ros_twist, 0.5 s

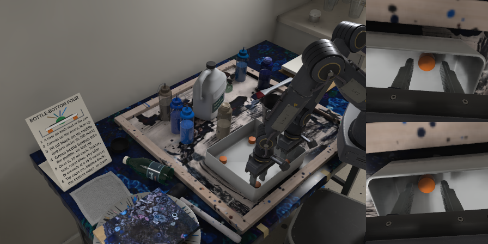R 309 257 823, 0 0 -100, 29 96 0, 43. L 360 424 824, 0 0 -100, 30 96 0, 43. Base. Camera 121 1320 1854, 40 -65 -64, -85 -53 0

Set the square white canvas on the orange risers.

right_twist: {linear: {x: 0.028, y: -0.095, z: 0.173}, angular: {x: 0.03, y: 0.02, z: -0.18}}
right_gripper: {position: 0.049}
left_twist: {linear: {x: 0.027, y: -0.081, z: 0.172}, angular: {x: -0.02, y: -0.02, z: -0.17}}
left_gripper: {position: 0.052}
cmd_vel: {linear: {x: 0.000, y: 0.000}, angular: {z: -0.002}}
